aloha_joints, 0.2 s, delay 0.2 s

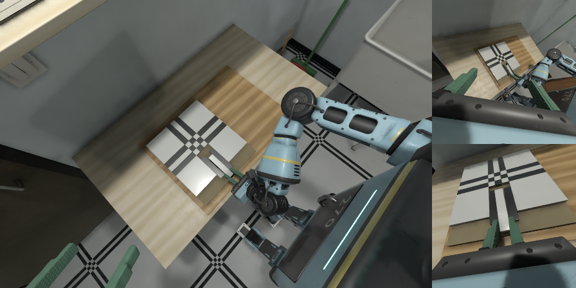R joints 77 5 -120 115 10 -104 -57, 354 6 49, 81 0 -58, 0 -100 0, 21. L joints 13 109 16 113 -37 59 -18, 389 314 456, 38 -64 -67, -70 -67 25, 110. Torso joints 510. Base. Camera 294 136 806, 23 -23 -95, -73 -68 -1
[0.234, 1.909, 0.274, 1.980, -0.643, 1.032, -0.311, 1.00, 1.351, 0.085, -2.089, 2.009, 0.173, -1.812, -1.001, 0.19, 0.510, 0.000, 0.000, 0.000]

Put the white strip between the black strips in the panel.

[0.233, 1.910, 0.274, 1.980, -0.643, 1.032, -0.312, 1.00, 1.346, 0.102, -2.066, 1.998, 0.216, -1.762, -1.020, 0.12, 0.510, 0.000, 0.000, 0.000]
